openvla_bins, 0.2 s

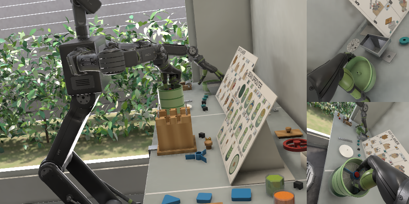R 78 -55 1825, 12 96 26, 55 -29 78, 14, tips 15 25 125, 15 64 126, 7 45 63, -10 43 56, -22 42 51. L 343 -106 2361, 12 96 26, -91 0 41, 96, tips 15 27 114, 21 -118 117, 4 -120 118, -12 -120 114, -28 -117 93. Base. Camera 583, -13 -96 -26

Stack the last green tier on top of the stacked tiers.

128 128 128 128 128 128 50 129 124 128 128 133 128 128 128 128 128 128 128 128 128 128 128 128 128 128 128 128 255 128 128 128 128 132 130 128 132 130 128 131 130 128 131 130 128 128 128
